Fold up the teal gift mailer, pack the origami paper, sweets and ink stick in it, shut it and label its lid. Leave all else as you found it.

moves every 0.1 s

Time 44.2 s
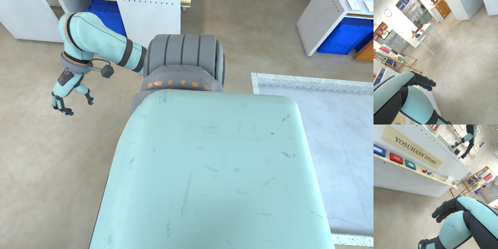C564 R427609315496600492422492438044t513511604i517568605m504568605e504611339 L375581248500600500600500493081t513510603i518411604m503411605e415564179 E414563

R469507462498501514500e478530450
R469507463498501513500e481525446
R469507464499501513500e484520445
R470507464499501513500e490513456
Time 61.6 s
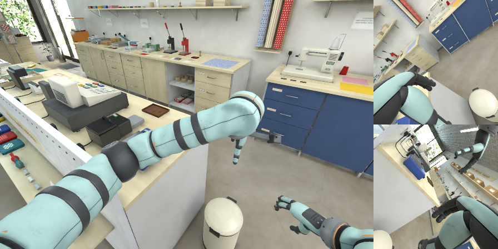C534 R569626317495592539455463581044t513511604i517568605m504568605e574632218 L536590350500600500475500403081t513510603i518411604m503411605e461574322 E514531

B526479573
B524481569
B523483564
B520484557
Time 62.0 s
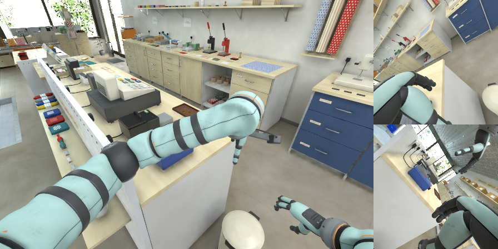C534 R569626317495592539455463581044t513511604i517568605m504568605e574632219 L536590349500600500475500403081t513510603i518411604m503411605e461574322 E514531

B517486549
B514488541
B511490532
B508493522
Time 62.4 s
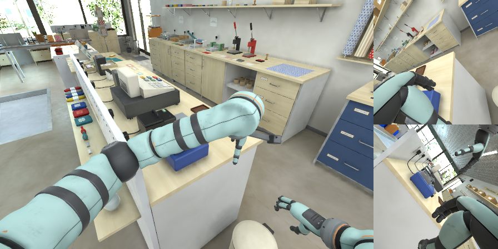C534 R569626317495592539455463581044t513511604i517568605m504568605e575632220 L536590349500600500475500403081t513510603i518411604m503411605e460574321 E514531

B505497513
B501498506
B500496508
B501492518
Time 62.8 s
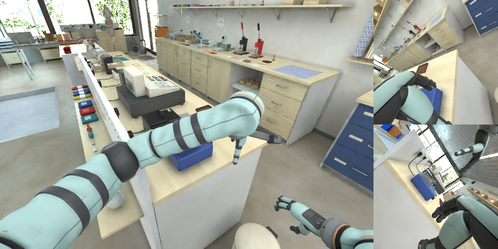C534 R569625317496592539455463581044t513511604i517568605m504568605e577633220 L536590349500600500475500403081t513510603i518411604m503411605e462574322 E514531

B501487529
B501482538
B502478548
B503474556
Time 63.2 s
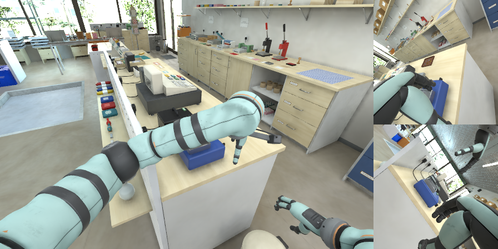C534 R569626317495592539455463581044t513511604i517568605m504568605e577632221 L536590349500600500475500403081t513510603i518411604m503411605e461574322 E514531

B503471563
B503469569
B504467573
B505465575
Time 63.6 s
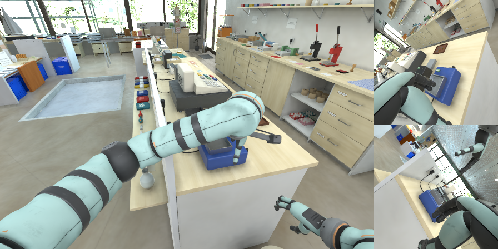C534 R569626317495592539455463581044t513511604i517568605m504568605e575632220 L536590350500600500475500403081t513510603i518411604m503411605e462574324 E514531

B505465576
B504466576
B504466574
B504468570
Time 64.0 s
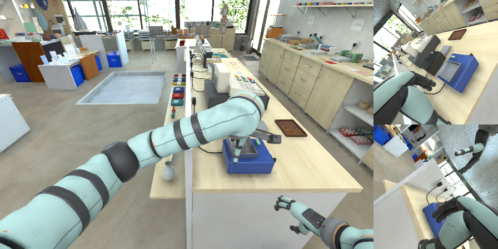C534 R569626317495592539455463581044t513511604i517568605m504568605e574632220 L536590350500600500475500403081t513510603i518411604m503411605e461574323 E514531

B503470565
B503473558
B503477550
B502481542
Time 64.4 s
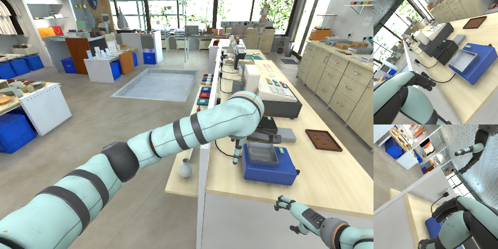C534 R569626317495592539455463581044t513511604i517568605m504568605e575632220 L536590350500600500475500403081t513510603i518411604m503411605e460574323 E514531

B501485532
B501490521
B500495511
B499494504
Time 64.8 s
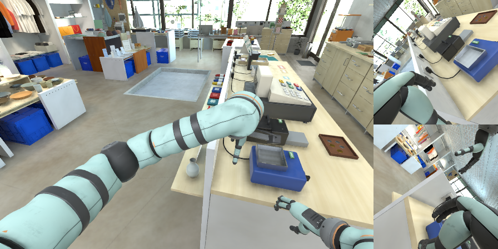C534 R569626317495592539455463581044t513511604i517568605m504568605e576632221 L535590349500600500475500403081t513510603i518411604m503411605e460574322 E514531

B496483503
B493468506
B491458508
B490455508
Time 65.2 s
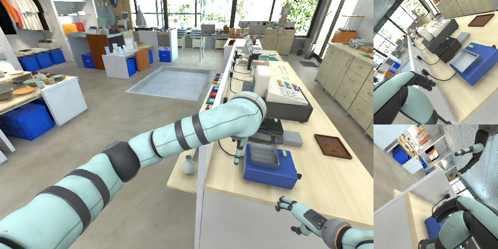C534 R570626316496592539455463581044t513511604i517568605m504568605e576632221 L537590349500600500475500403081t513510603i518411604m503411605e461574322 E514531

B490460508
B493472506
B497488502
hold
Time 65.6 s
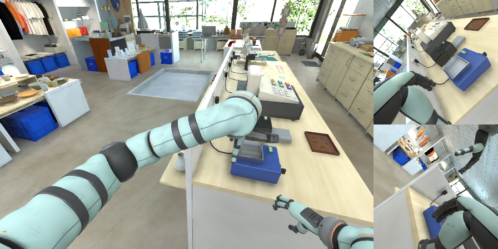C534 R567626318495592540455462581044t513511604i517568605m504568605e573633224 L534590351499600500475500403081t513510603i518411604m503411605e456574324 E514531

hold
hold
hold
hold
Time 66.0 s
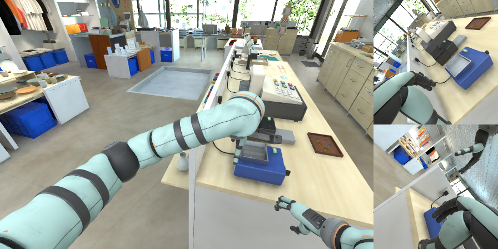C534 R569626317495592539455463581044t513511604i517568605m504568605e577632221 L536590349500600500475500403081t513510603i518411604m503411605e461574321 E514531

hold
hold
hold
B500499500
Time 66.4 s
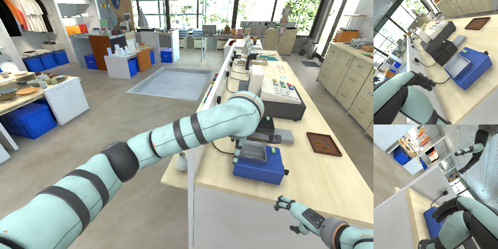C534 R569626317495592539455463581044t513511604i517568605m504568605e577632221 L536590349500600500475500403081t513510603i518411604m503411605e461574322 E514531

B497491498
B491477495
B487464492
B484457489
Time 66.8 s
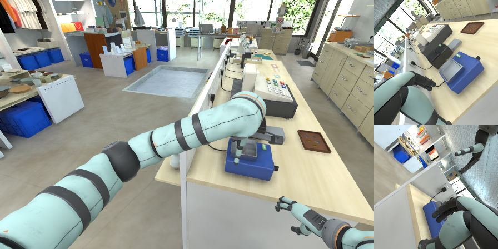C535 R570625316496592539455463581044t513511604i517568605m504568605e577632221 L537590348500600500475500403081t513510603i518411604m503411605e461574321 E514531

B483455489
B485460491
B490472494
B495487497
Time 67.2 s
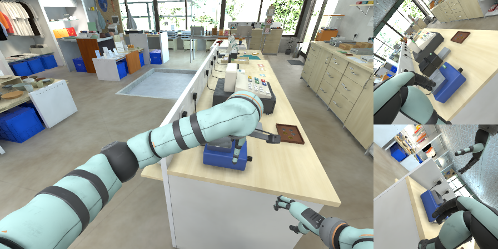C534 R567626318495592540455462581044t513511604i517568605m504568605e572633224 L534590350499600500475500403081t513510603i518411604m503411605e456574325 E514531

B499494499
B500491500
B500484500
B500475500
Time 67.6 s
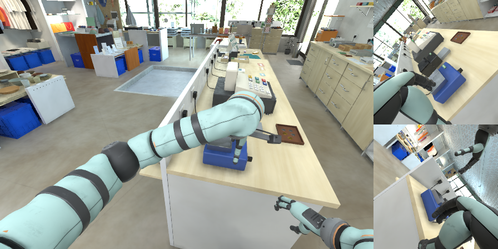C535 R570625316496592539455464581044t513511604i517568605m504568605e578632220 L537590349501600499475500403081t513510603i518411604m503411605e463574320 E514531

B500467500
B500461500
B500455500
L497499501 B500449500
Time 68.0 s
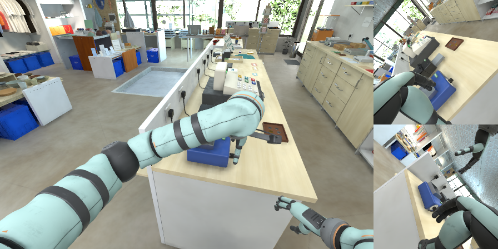C534 R569626317495592539455463581044t513511604i517568605m504568605e574632222 L536590349500600500475500403081t513510603i518411604m503411605e458574322 E514531

B500444500
B500441500
B500437500
B500433500
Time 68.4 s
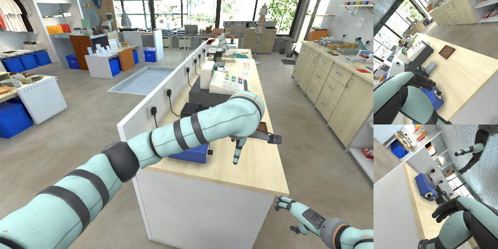C534 R569626317495592539455463581044t513511604i517568605m504568605e573632222 L536590349500600500475500403081t513510603i518411604m503411605e458574322 E514531

B500431499
B500431499
B500431500
B499431500
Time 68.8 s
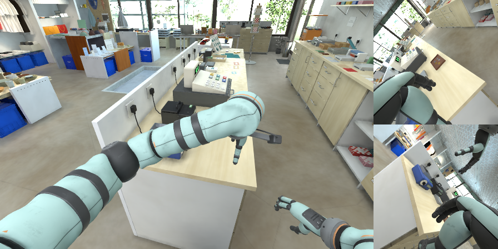C534 R569626317495592539455463581044t513511604i517568605m504568605e572632222 L536590349500600500475500403081t513510603i518411604m503411605e457574323 E514531

B499433500
B500435500
B500439500
B500443500
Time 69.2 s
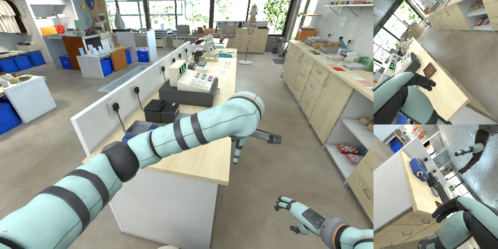C534 R568626317495592539455463581044t513511604i517568605m504568605e572632222 L536590350499600500475500403081t513510603i518411604m503411605e456574323 E514531

B500447500
B500453500
B500459500
B500465499
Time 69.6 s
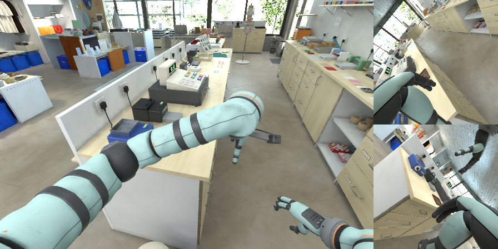C534 R568626317495592539455463581044t513511604i517568605m504568605e573632222 L535590350500600500475500403081t513510603i518411604m503411605e457574322 E514531

B500472499
B500480500
B500487500
hold
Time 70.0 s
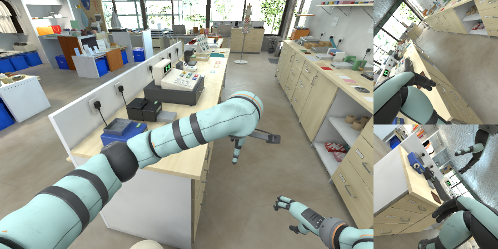C534 R568626317495592539455463581044t513511604i517568605m504568605e575633222 L535590350500600500475500403081t513510603i518411604m503411605e459574322 E514531

B501496500
B504490501
B507483501
B511475500
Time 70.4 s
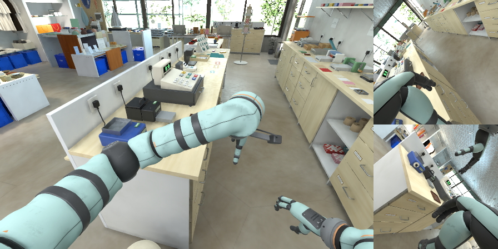C534 R570625317496592539455463581044t513511604i517568605m504568605e577632221 L537590350500600500475500403081t513510603i518411604m503411605e462574322 E514531

B514467500
B516461500
B519456500
B521450500
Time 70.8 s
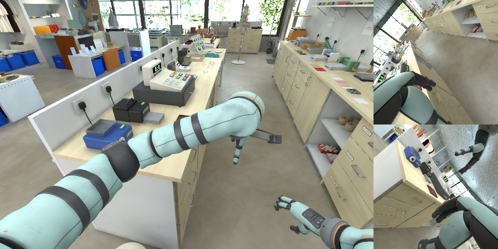C534 R569626317495592539455463581044t513511604i517568605m504568605e574632221 L536590350500600500475500403081t513510603i518411604m503411605e458574321 E514531

B523446500
B524442500
B525439500
B526438500
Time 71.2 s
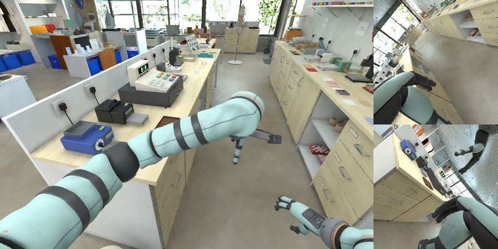C534 R569626317495592539455463581044t513511604i517568605m504568605e573632221 L536590349500600500475500403081t513510603i518411604m503411605e457574321 E514531

B527437500
B527437500
B526439500
B525441500
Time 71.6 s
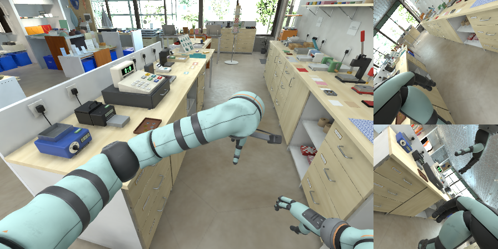C534 R569626317495592539455463581044t513511604i517568605m504568605e572632220 L536590349500600500475500403081t513510603i518411604m503411605e457574321 E514531

B523443500
B522447500
B520453501
B518458501
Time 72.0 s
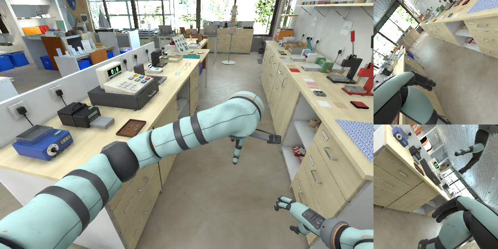C534 R568626317495592539455463581044t513511604i517568605m504568605e572632221 L535590349499600500475500403081t513510603i518411604m503411605e456574321 E514531

B515464500
B512471500
B509478500
B506485500
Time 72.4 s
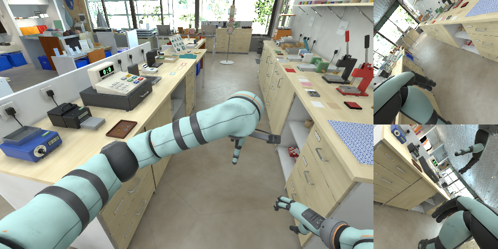C534 R568626317495592539455463581044t513511604i517568605m504568605e574632221 L535590349500600500475500403081t513510603i518411604m503411605e458574321 E514531

B503493500
hold
hold
hold
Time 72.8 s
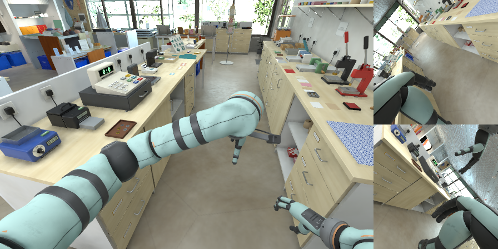C534 R569626317495592539455463581044t513511604i517568605m504568605e577633221 L536590349500600500475500403081t513510603i518411604m503411605e461574322 E514531

hold
hold
R501499499
hold
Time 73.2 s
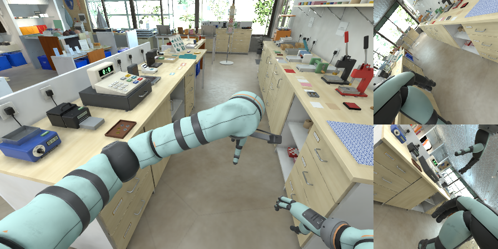C534 R569626317495592539455463581044t513511604i517568605m504568605e576632221 L536590349500600500475500403081t513510603i518411604m503411605e460574322 E514531

hold
hold
B501500500
B504500500
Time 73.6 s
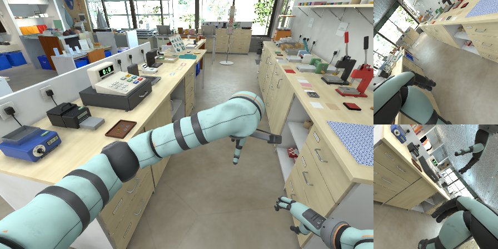C534 R569626317495592539455463581044t513511604i517568605m504568605e577632221 L536590349500600500475500403081t513510603i518411604m503411605e461574322 E514531

B507500500
B510500500
B513500500
B517500500
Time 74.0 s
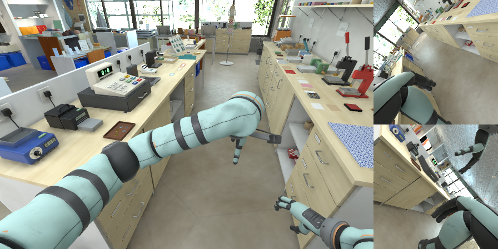C534 R569626317495592539455463581044t513511604i517568605m504568605e576632221 L536590350500600500475500403081t513510603i518411604m503411605e461574321 E514531

B520501500
B523501499
B526500499
B529500500
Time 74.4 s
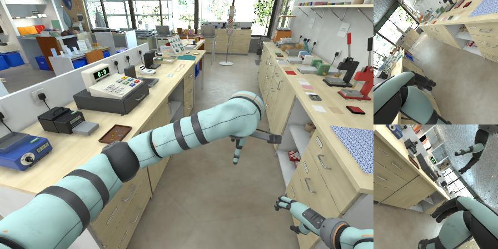C534 R569626317495592539455463581044t513511604i517568605m504568605e576632220 L536590350500600500475500403081t513510603i518411604m503411605e461574320 E514531

B532501500
B535501500
B538501500
B541501500
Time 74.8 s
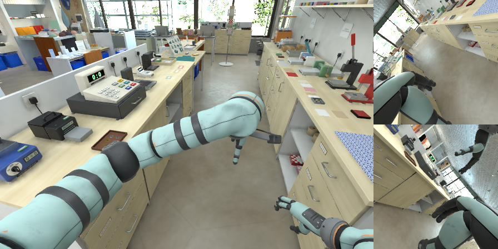C534 R569626317495592539455463581044t513511604i517568605m504568605e576632219 L536590350500600500475500403081t513510603i518411604m503411605e460574320 E514531

B543500499
B546500499
B548501500
B550501500
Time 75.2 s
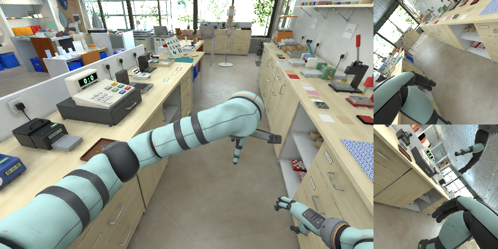C534 R569626317495592539455463581044t513511604i517568605m504568605e576632219 L536590350500600500475500403081t513510603i518411604m503411605e460574319 E514531

B553501499
B555501499
B557501500
B559501500
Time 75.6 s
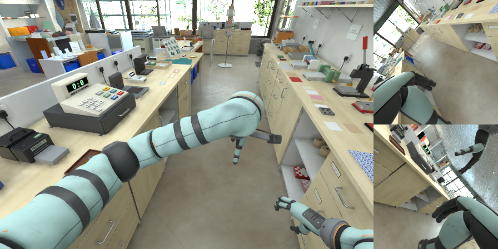C534 R569626317495592539455463581044t513511604i517568605m504568605e576632218 L536590350500600500475500403081t513510603i518411604m503411605e460574319 E514531

B561501499
B562501499
B563501499
B565501500
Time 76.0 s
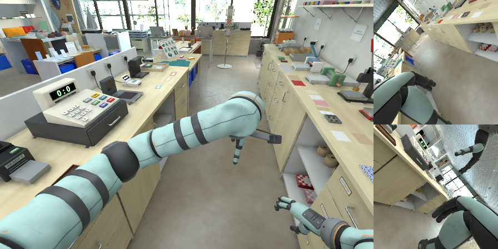C534 R569626317495592539455463581044t513511604i517568605m504568605e576632218 L536590349500600500475500403081t513510603i518411604m503411605e460574318 E514531

B567502500
B567502499
B568501499
B569501499
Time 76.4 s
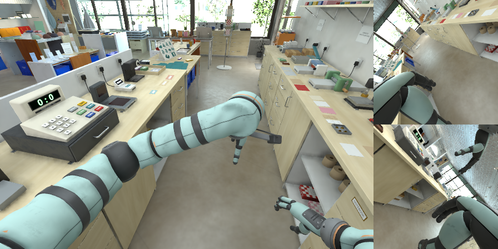C534 R569626317495592539455463581044t513511604i517568605m504568605e576632217 L536590349500600500475500403081t513510603i518411604m503411605e460574318 E514531

B570501499
B570501500
B571501500
B571501499
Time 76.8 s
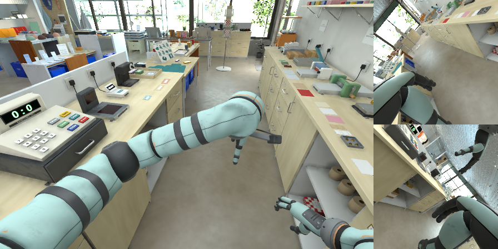C534 R569626317495592539455463581044t513511604i517568605m504568605e576632217 L536590349500600500475500403081t513510603i518411604m503411605e460574318 E514531

B571501499
B571502499
B571502499
B570501500
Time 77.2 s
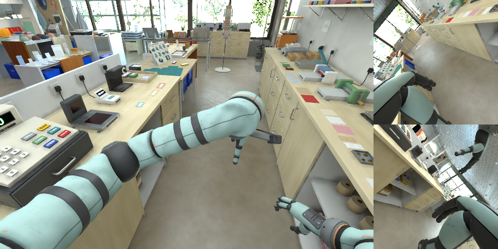C534 R569626317495592539455463581044t513511604i517568605m504568605e576632217 L536590349500600500475500403081t513510603i518411604m503411605e460574318 E514531

B569501500
B568501499
B568501499
B567501499
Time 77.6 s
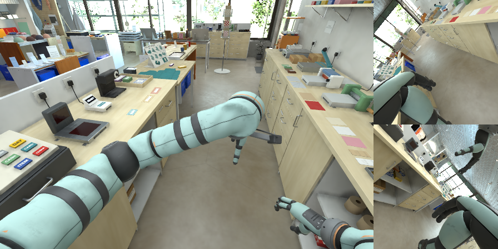C534 R569626317495592539455463581044t513511604i517568605m504568605e575632217 L536590349500600500475500403081t513510603i518411604m503411605e460574318 E514531

B566501500
B564501500
B562501499
B561501499
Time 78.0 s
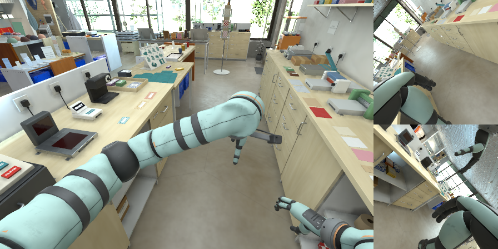C534 R569626317495592539455463581044t513511604i517568605m504568605e576632217 L536590349500600500475500403081t513510603i518411604m503411605e460574318 E514531

B560501500
B558501500
B556501499
B553501499
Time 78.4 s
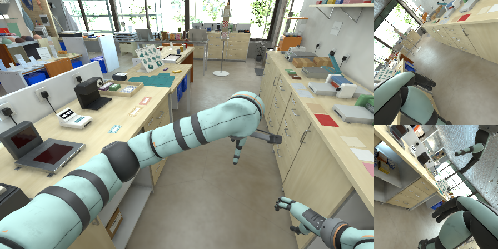C534 R569626317495592539455463581044t513511604i517568605m504568605e576632218 L536590349500600500475500403081t513510603i518411604m503411605e460574318 E514531

B551501500
B549501500
B547501499
B545501499
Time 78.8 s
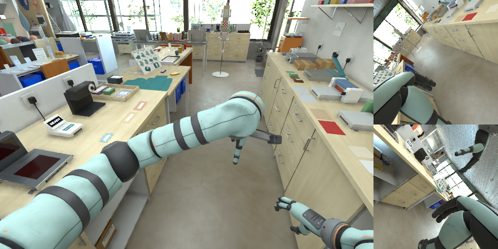C534 R569626317495592539455463581044t513511604i517568605m504568605e576632218 L536590349500600500475500403081t513510603i518411604m503411605e460574319 E514531

B542501500
B539501500
B536501499
B533500499
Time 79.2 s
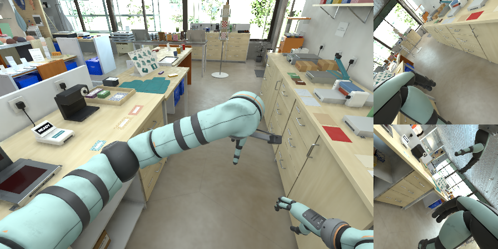C535 R569626316495592539455463581044t513511604i517568605m504568605e576632218 L536590349500600500475500403081t513510603i518411604m503411605e460574319 E514531

B530500500
B527501500
B524501500
B521500500
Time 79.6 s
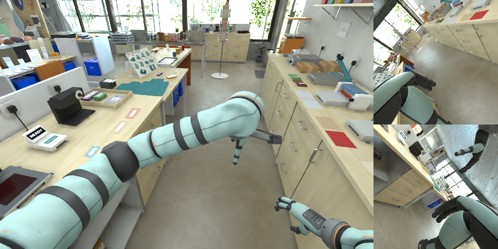C534 R569626316495592539455463581044t513511604i517568605m504568605e576632219 L536590349500600500475500403081t513510603i518411604m503411605e460574320 E514531

B518500500
B515500500
B512500500
B509500500
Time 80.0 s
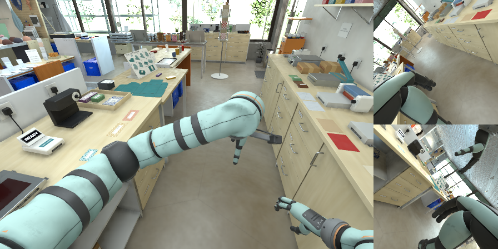C534 R569626316495592539455463581044t513511604i517568605m504568605e576632220 L536590349500600500475500403081t513510603i518411604m503411605e460574321 E514531

B505500500
hold
B502500500
B505501500
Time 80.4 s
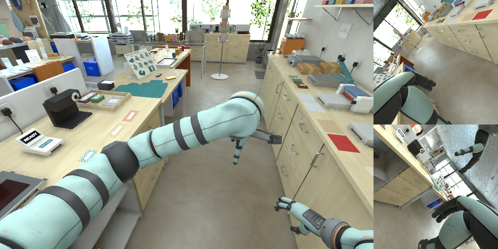C534 R569625317495592540455463581044t513511604i517568605m504568605e577633221 L536590349500600500475500403081t513510603i518411604m503411605e461574322 E514531

B508501500
B511500500
B515500500
B519501500
